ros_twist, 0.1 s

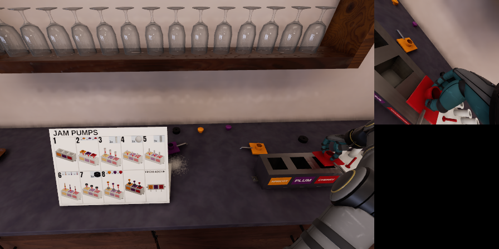R 452 -413 152, -10 -9 -99, 99 -5 -9, 26, tips 13 19 104, 18 57 105, 3 58 105. Base. Camera 25 154 662, 78 -3 -63, -4 -100 0

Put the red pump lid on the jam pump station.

twist: {linear: {x: 0.000, y: 0.000, z: 0.000}, angular: {x: 0.00, y: 0.00, z: 0.00}}
gripper: {position: 0.011}
thumb: {thumb_x: 0.000, thumb_y: 0.000, thumb_z: 0.000}
index: {index_x: 0.000, index_y: 0.000, index_z: 0.000}
middle: {middle_x: 0.000, middle_y: 0.000, middle_z: 0.000}
cmd_vel: {linear: {x: 0.000, y: 0.000}, angular: {z: 0.00}}
